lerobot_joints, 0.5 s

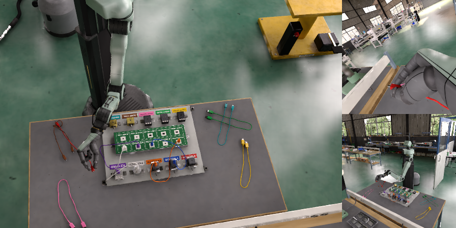R joints 54 26 106 -14 -66 83, 497 -606 1052, 78 -41 -47, -46 -89 0, 1, tips 21 42 149, 21 70 150, 9 54 76, -14 51 68. Torso joints 573. Base. Camera 1108 -893 2754, -27 40 -87, 74 67 8
{"j1.pos": 54.2, "j2.pos": 26.3, "j3.pos": 106.5, "j4.pos": -14.1, "j5.pos": -66.0, "j6.pos": 83.3, "grip.pos": 1, "thumb_x.pos": 21.1, "thumb_y.pos": 41.7, "thumb_z.pos": 148.9, "index_x.pos": 21.4, "index_y.pos": 70.3, "index_z.pos": 150.2, "middle_x.pos": 8.5, "middle_y.pos": 53.8, "middle_z.pos": 76.3, "ring_x.pos": -13.9, "ring_y.pos": 51.4, "ring_z.pos": 68.1, "t1.pos": 572.7, "forward.pos": 0.0, "left.pos": 0.0, "turn_left.pos": 0.0}

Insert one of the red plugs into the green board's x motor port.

{"j1.pos": 50.5, "j2.pos": 30.3, "j3.pos": 99.1, "j4.pos": -18.3, "j5.pos": -63.6, "j6.pos": 87.3, "grip.pos": 0, "thumb_x.pos": 22.2, "thumb_y.pos": 49.2, "thumb_z.pos": 146.9, "index_x.pos": 22.5, "index_y.pos": 62.7, "index_z.pos": 148.0, "middle_x.pos": 8.5, "middle_y.pos": 53.8, "middle_z.pos": 76.5, "ring_x.pos": -13.9, "ring_y.pos": 51.4, "ring_z.pos": 68.2, "t1.pos": 572.7, "forward.pos": 0.1, "left.pos": 0.0, "turn_left.pos": 0.0}
